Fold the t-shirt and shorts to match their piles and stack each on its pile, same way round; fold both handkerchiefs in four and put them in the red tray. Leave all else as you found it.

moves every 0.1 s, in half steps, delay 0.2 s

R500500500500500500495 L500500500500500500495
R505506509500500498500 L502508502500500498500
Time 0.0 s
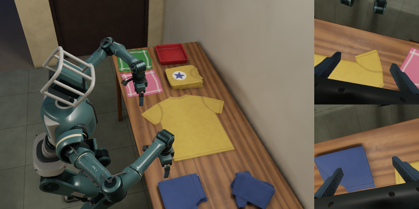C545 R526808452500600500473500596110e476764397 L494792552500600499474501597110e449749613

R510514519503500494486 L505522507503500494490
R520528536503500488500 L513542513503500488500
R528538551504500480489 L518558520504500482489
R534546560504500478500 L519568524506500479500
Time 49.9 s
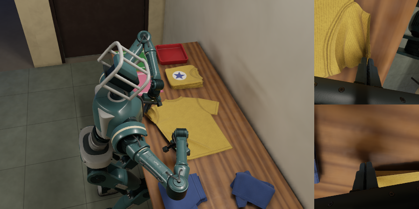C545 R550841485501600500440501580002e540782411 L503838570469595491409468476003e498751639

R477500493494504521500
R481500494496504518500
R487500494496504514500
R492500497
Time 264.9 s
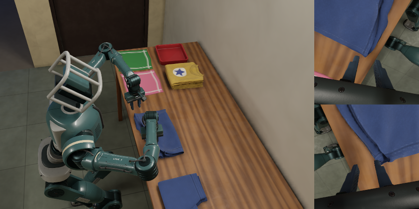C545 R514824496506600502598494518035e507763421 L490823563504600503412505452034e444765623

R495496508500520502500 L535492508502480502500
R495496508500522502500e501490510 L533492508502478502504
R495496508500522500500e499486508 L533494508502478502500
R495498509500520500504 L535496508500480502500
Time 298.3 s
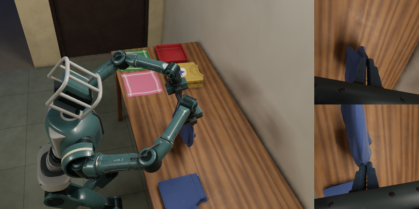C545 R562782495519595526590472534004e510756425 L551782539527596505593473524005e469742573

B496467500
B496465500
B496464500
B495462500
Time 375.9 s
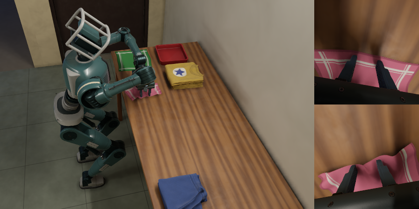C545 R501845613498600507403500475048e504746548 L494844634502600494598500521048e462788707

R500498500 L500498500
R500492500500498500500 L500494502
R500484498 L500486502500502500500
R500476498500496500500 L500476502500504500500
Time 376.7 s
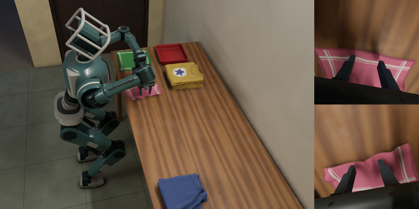C545 R502838612498600507404500472050e502743544 L494838635502600493598500519050e461785708

R494468483498476498500 L513468511502520498500
R488470479498474498497 L519468512502524498497
R483470474498472500500 L525470513502528498500
R479472471498472500500 L528472515502528500500
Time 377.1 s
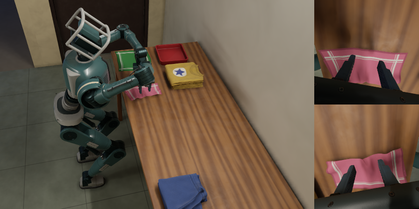C545 R501832609499600506409501459049e501741541 L496832637502600494600499507049e461782708

R477476473498472498500 L532476516502528500500
R477480475500472498500 L532480516502526498500
R476486479500472500500 L533486514500526498500
R478492483498472500497 L531490510502528498497
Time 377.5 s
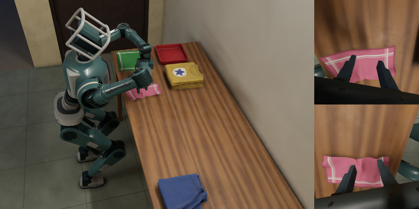C545 R496826603499600506419503441047e499739534 L502826640501600494599499486047e462779707

R479496492498468498500 L530496505502532498500
R478500496498466498500 L528500501502534498500
R476502495498464500500 L531500493502536498500
R476502495498464500500 L534500488502536498500
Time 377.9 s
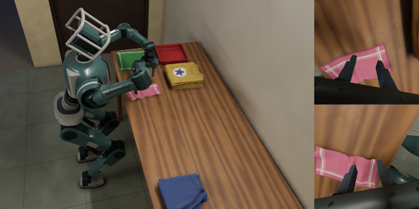C545 R491824601499600505435503424044e498739530 L509825642501600495594497465044e463779706

R476502495498464500500 L534500484502536500500
R476502499498464500500 L534500482502536500500
R478504500498464498500 L533500477502536498500
R480504500498464498500 L533500474502536498500
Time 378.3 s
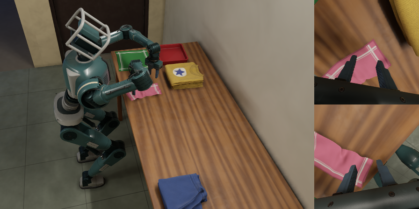C545 R487825600499600503457503410044e499740530 L516825639500600496581498441044e467778700

R480502500498464500500 L531500471502536498500
R482502502498464500497e503500510 L529500471502534498497
R486504502500466500500e501498512 L523500472500534498500
R487504505500468498500e503502512 L519502474500534500500
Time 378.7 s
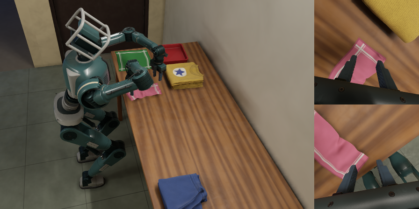C545 R482825600499600502485502401041e500741533 L523825633500600498560498420041e474778691

R487508507498472500500e504504517 L517506476502528500500
R489510509498476500500e506508519 L515510475502522500500
R491512511498480500500 L513512475502520500500
R490512513498482500500 L511516477500520500500
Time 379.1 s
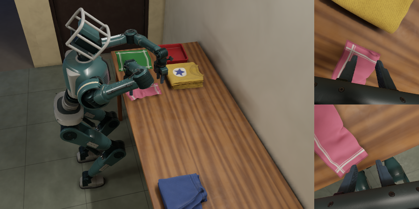C545 R479827601499600501505501400041e500741535 L527825628500600499544499410041e476778686

R492512513500484500500 L510516479500518498500
R492512513500484500500 L508516483500514498500
R495510511500488500500 L506514483502512500500
R497508510500490500500 L504512486502510500500
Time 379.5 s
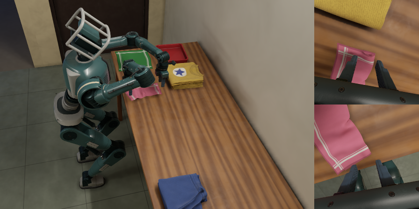C545 R477829604500600500519500402041e502743540 L529829623500600499530499405041e479779680

R499506506500494500500 L503508490500506500500
R500504504500496500500 L503504494
L500502498500502500500
hold
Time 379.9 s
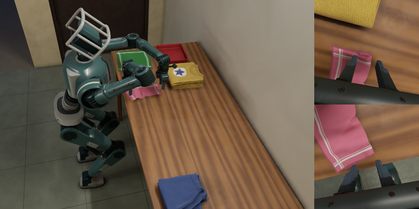C545 R477831605500600500524500403041e503744542 L530831621500600500525500403041e480780678

hold
hold
R500498502500496500500 L500498502500502500500
R498496504500492500500 L500496504500506500497
R497496508500486500500 L495494508500514500500
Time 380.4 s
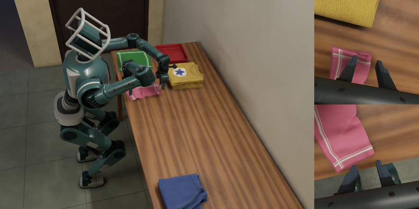C545 R477831605500600500525500403041e503744543 L530831621500600500524500403041e480780677

R497494510500480500500 L493492511500520502500
R496492514500474500500 L492492515502526502500
R496490518500468500500 L492492517502528502500
R496492518500466500500 L490492519502530500500
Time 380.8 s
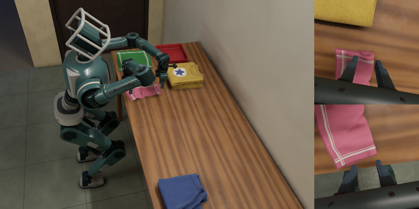C545 R476829608500600500539500408041e503744544 L528829623499600501510501401038e479780680

R496494518500466500500 L488492519502532500500
R496494520500466500500 L488494517502534502500
R496496520500464500500 L490496517502534502500
R496498518500466500500 L490498517502532502500
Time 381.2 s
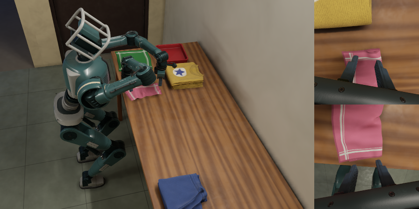C545 R476828611500600501558500419041e503746546 L526828626499600502490502400038e478779682

R494498517502466500500 L490498519502532502500
R494498517502466500500 L490498517502532502500
R496498518500464500500 L490498517502534502497
R498500518500466500500e500504518 L490498517502532502500
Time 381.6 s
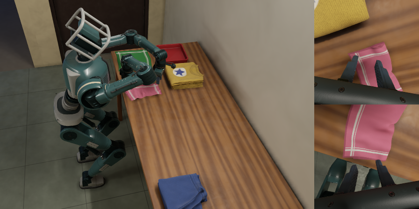C545 R475827615500600501577501436041e504748550 L524827630499600503467503406038e476778686

R496500518500466500500 L490500517502532502500
R496500518500464500500 L490500515502532502500
R496502518502464500500 L490502515502532502500
R496504518502464500500 L490504515502532502500
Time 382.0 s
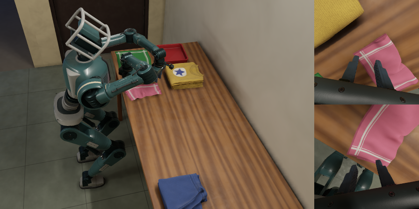C545 R474827618500600501591501458041e505749553 L522827634498600505445503417035e475778689

R496506518500464500500 L490506515500532502500
R498508518500464500500 L490510515500532504500
R498512518500466500500 L490512515502532504500
R498514516502466498500 L490514515502532502500
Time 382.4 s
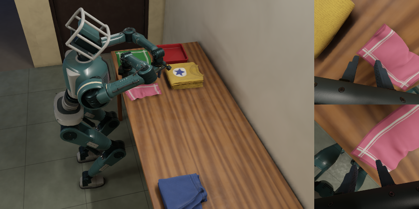C545 R473828622500600502599501483041e505752557 L520828637498600506427503432035e473778692

R496516516502464498500 L490514515502532502500
R496516516500464500500 L490516513500530502500
R496516516500468500500 L490516513500528504500
R498516514500472500500 L493516511502526502500
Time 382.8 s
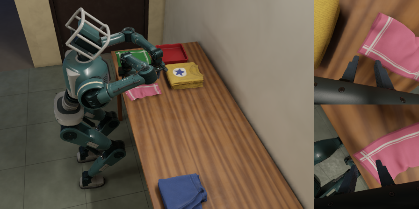C545 R472831626500600503600500510041e506755560 L518831640498600507413502451035e472780695

R497516512500474500500 L493516509502524502500
R499514510502476500500 L495514509502520502500
R499512508502482500500 L495512508500516502500
R499508506500488500500 L496508504500510500500
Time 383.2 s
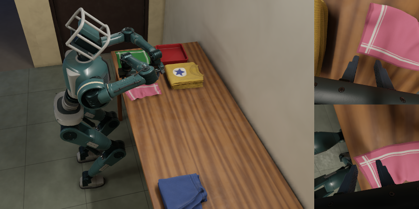C545 R472835629499600503595500532041e506759564 L516835643498600508405500470035e470782697

R500504504500492500500 L498504502500506500500
hold
hold
L500500500
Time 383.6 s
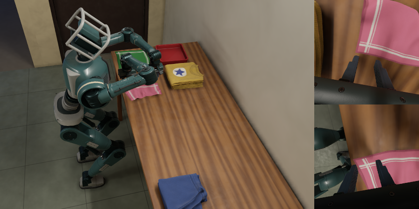C545 R472836630499600503592500538041e506761565 L516836643498600508403500475035e470782698

hold
R500502500 L500502500
R500508502 L500508500
R500518502 L500516502
R502524500 L500524504
R502528500 L500528504
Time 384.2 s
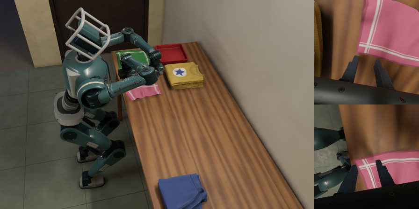C545 R472837630499600504593500538041e507761565 L516837643498600508403500475035e470782698

R502528500 L498528502
R502526502 L498524502
R502518502 L500518502
R500512500e497498506 L500512502
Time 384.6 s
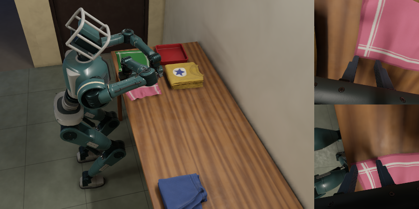C545 R472843630499600503593500538041e507764566 L516843644498600508403500475035e469785698

R500506500 L500506500
hold
hold
hold
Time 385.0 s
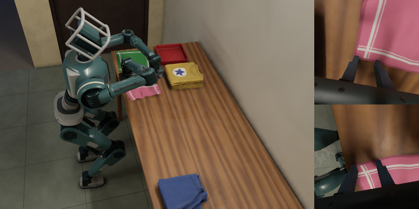C545 R472844630499600503593500538041e507764567 L516844644498600508403500475035e469786698

R500504500500500498495
hold
hold
hold
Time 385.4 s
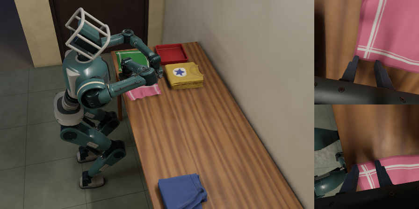C545 R472844630499600503592500538036e507764567 L516844644498600508403500475035e469786698

R502504500500500500494 L500504500500500500495
hold
hold
hold
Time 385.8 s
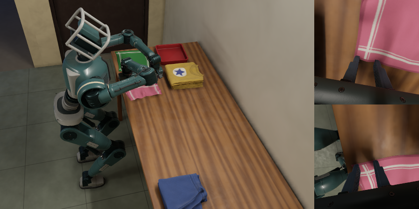C545 R472845630499600503592500538030e507764567 L516844644498600508403500475030e469786698

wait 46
R502504500500500498494 L500504500500500500494
hold
hold
hold
R500504500500500500494 L502504500500500500494
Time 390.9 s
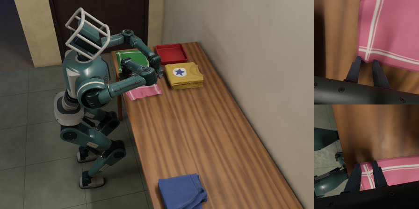C545 R472844630499600503593499538024e507764567 L516844644498600508403500475025e469786698

hold
hold
hold
R502504500500500500494 L500504502500500500494
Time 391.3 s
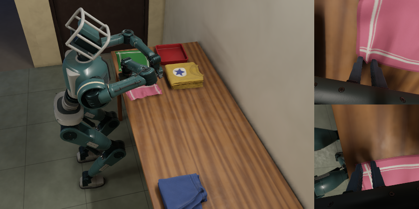C545 R472845630499600503593500538019e507764567 L516844644498600508403500475019e469786698

hold
hold
hold
R500504498500500500494 L500504500502500500494
R500504498500500500494 L500504500502500500494
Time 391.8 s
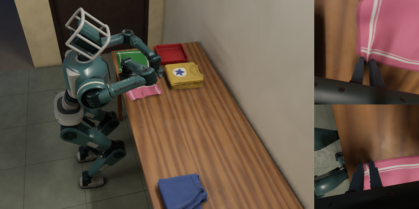C545 R472845630499600503592500538013e507764567 L516844644498600508403500475013e469786698

R502504500500500500495 L500504500500500500495
hold
hold
hold
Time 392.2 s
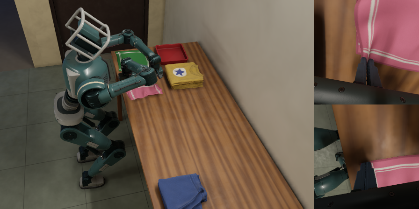C545 R472845630499600503592500538000e507764567 L516844644498600509403500475003e469786698

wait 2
R500498500500500500510
R502494500498500500519
R502488502496500500500
R504486504494500499523
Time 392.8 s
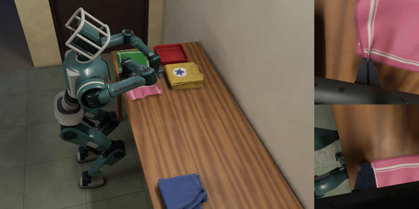C545 R472844630499600503592500538000e507764567 L516844644498600508403500475002e469786698

R509490505
R517494506498500500517
R519498506500500500500
R515500506
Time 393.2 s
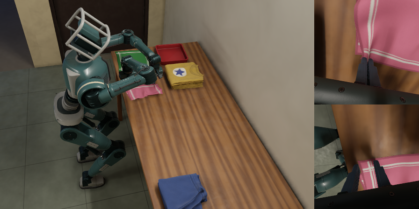C545 R473842631499600500592501538032e506763568 L516844644498600508403500475002e469786698

R511506505
R506510503
R502514500
R502514500
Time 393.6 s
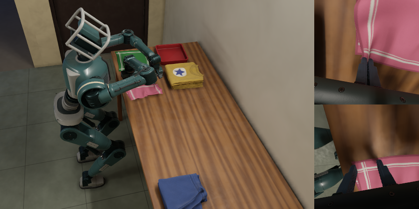C545 R477842632499600500593501538044e506764568 L516844644498600508403500475002e469786698

R502512500
R500508502
R500506500
hold
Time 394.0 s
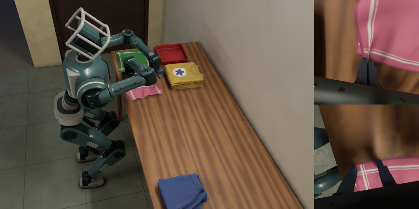C545 R477845632499600500592501538044e507765568 L516844644498600508403500475002e469786698

hold
R502506500500500500495
R504506502500500500490
R506506503
R506506501500500500496
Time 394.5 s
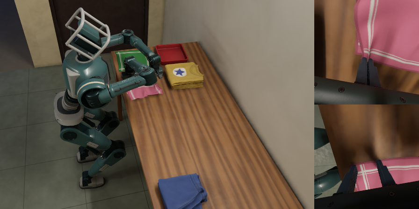C545 R477845632499600500592501538038e507765568 L516844644498600508403500475002e469786698

R506506501
R506506501498500500495
R506506501
R506506501
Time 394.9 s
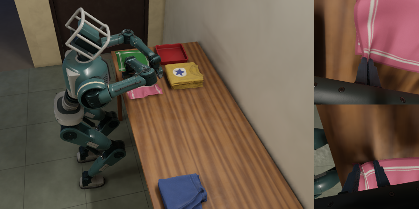C545 R478845633499600500592501538027e507765568 L516844644498600508403500475002e469786698

hold
hold
hold
L500502500497500506500
R502506500500500500496 L500500500495500509500
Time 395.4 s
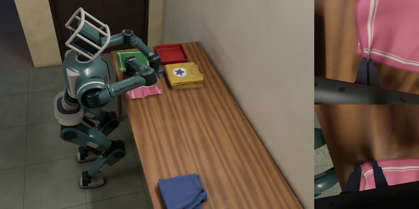C545 R479845633499600500592501538026e507766568 L516844644498600508403500475002e469786698

R504506500 L500500500495500511500
R506506501500500500490 L500498500494500513500
R506506501 L500496500494500515500
R506506501500500500497 L500496500492498515500
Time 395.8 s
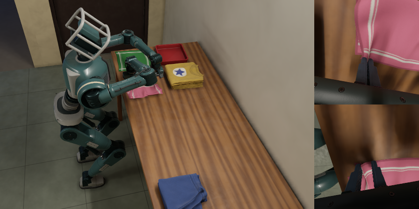C545 R479845633499600500592501538022e507766568 L516844644493600506403495475002e469787698

R506506501 L500496500495498511500
R506506501500500500494 L500496500495500508500
R508506503498500500494
R510506503 L500500500500500502500
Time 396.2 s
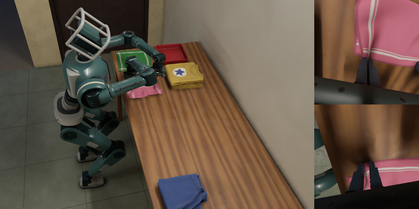C545 R480845634499600500592501538013e507766568 L515843644483599501405484475002e470787696

R508506501500500500495
hold
hold
hold
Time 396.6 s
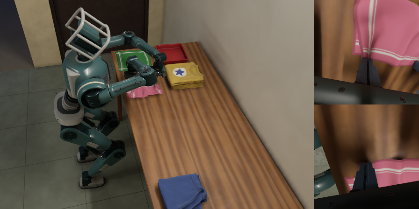C545 R481845634499600500592501538002e507766568 L515843644481598500405482475002e471788696

R503500494498502498500 L502498496
R501496488 L503492492
R502486482500502498500 L504484484498500498500
R503476474502502498500 L505478476
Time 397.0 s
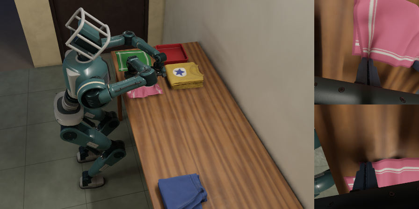C545 R481845634500600500593500538002e507766568 L516843643481598500405482475002e471787696

R504468468500504496500 L507472471498500498500
R504466464500504496500 L508468467498500498500
R504464462500504496500 L508468465496500496500
R504464462500506498500 L508468463496498496500
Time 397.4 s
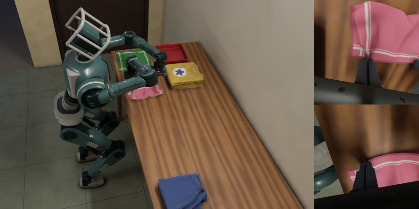C545 R482839628502600500593498536002e508762563 L517838638483598499405483476002e473786693

R504462462500506498500 L508468463496498496500
R502462462500504498500 L508466465
R504466460500504496500 L508466465498500498500
R506468460500504498500 L510466463
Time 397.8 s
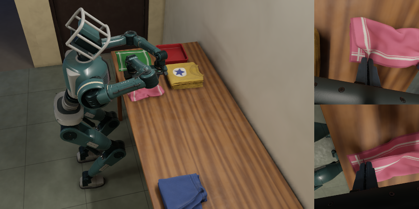C545 R483831620504600501595496532002e508757554 L518831630486599497404485475002e475782689

R506468462500504498500 L510466461
R508468463500504498500 L510466461
R506470460500504498500e489478454 L508466461
R506470460500504498500 L510466461
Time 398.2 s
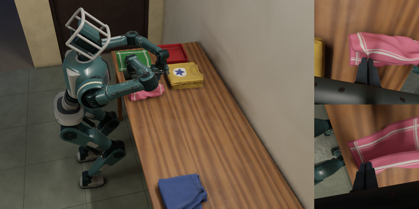C545 R484824612506600502595493530002e507753544 L520823622486599496404486475002e478779682

R506468462500504498500 L510466461
R508468463500504500500 L510466463
R508472461500504500500 L508468461
R508478461500504498500 L511476459
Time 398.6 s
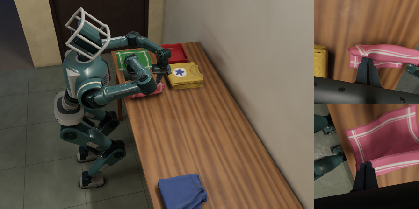C545 R486818603508600502596492527002e505749534 L522816614486599497404486475002e480774674

R508488461 L511486459
R510496461 L511494457
R510500463 L511500459
R508500465 L510502463
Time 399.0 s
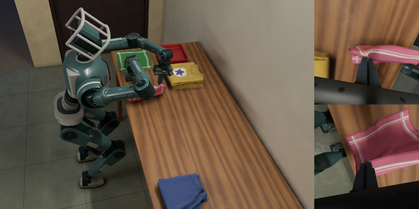C545 R487814595509600502596491525002e502748524 L524811606486599496404486475002e482771664

R507500471 L510500469
R507500477 L507500475
R506500485 L506500483
R503500490 L503500488
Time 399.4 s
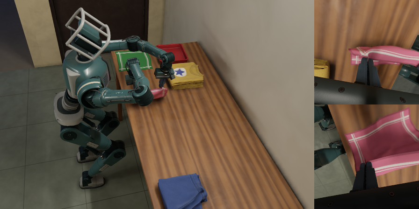C545 R489814588509600502596491525002e500750515 L526812598486599497404486475002e483770655

hold
L500500498
hold
hold
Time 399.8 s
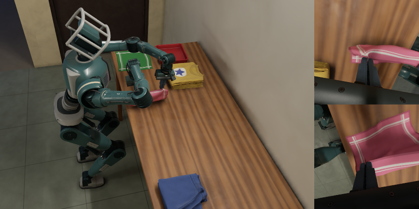C545 R490814586509600502596491525002e500751512 L527812596486599497404486475002e482770651

hold
R500508500 L500510502
R500518502500498500500 L498520504500498500500
R498532502500496500500e505508507 L495532508500496500500
R496538504500494500500e507510509 L495540511500494500500
R495540506500494500500e511514513 L494544515500494500500
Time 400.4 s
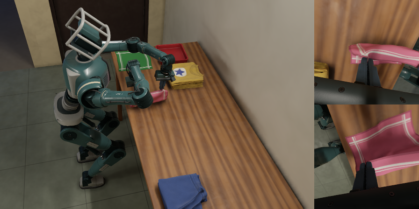C545 R489818587509600502596491526002e500752513 L526815597487599496404486474002e483772653

R495540508500494500500e514516516 L492542517500494500500
R495540509500494500500e514516518 L492540519500494500500
R495538511500496500500 L492538521500494500500
R494534513500496500500 L489538525500496502500
